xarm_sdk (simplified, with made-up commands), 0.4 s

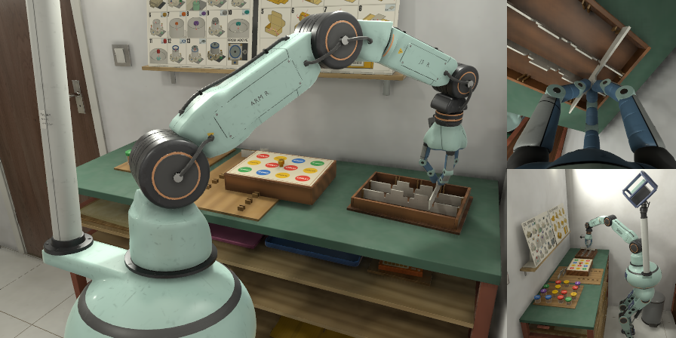R 512 -402 89, 8 2 -100, -7 -100 -3, 0, tips 0 -10 147, 6 5 146, -6 4 146. Base. Camera -569 -458 535, 82 44 -37, 45 -89 -5
arm.set_servo_cartesian([512.5, -402.4, 88.6, -178.4, -4.4, -4.3])
arm.set_gripper_position(1)
arm.move_thumb(0.0, -9.5, 146.6)
arm.move_index(5.9, 4.7, 145.7)
arm.move_middle(-5.6, 4.3, 145.9)
base.move(0.0, 0.0, 0.0)

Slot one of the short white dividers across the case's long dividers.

arm.set_servo_cartesian([512.7, -401.9, 79.7, -177.9, -4.9, -4.4])
arm.set_gripper_position(0)
arm.move_thumb(0.0, 2.4, 140.7)
arm.move_index(-5.6, -2.9, 137.8)
arm.move_middle(6.4, -3.9, 137.8)
base.move(-0.1, 0.1, 0.0)
